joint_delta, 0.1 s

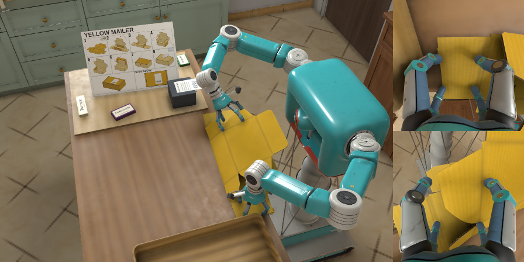R joints 91 63 -75 101 -45 78 -156, 396 -142 72, -40 45 -80, 85 52 -12, 120, tips 0 -67 123, 65 0 123, 0 67 122, -66 0 124. L joints 95 69 -84 107 -78 80 9, 461 256 16, 0 -3 -100, 68 -74 2, 80, tips 0 46 123, 47 0 123, 0 -48 123, -47 0 123. Torso joints 323. Base. Camera 869 999 1329, -18 -65 -73, -96 28 -2

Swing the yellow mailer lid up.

R451488512436603522480498t500501500i502500500m500498502r500500500 L488500497501494487495501t500500500i499500500m500501500r499500501 T502 B500500500
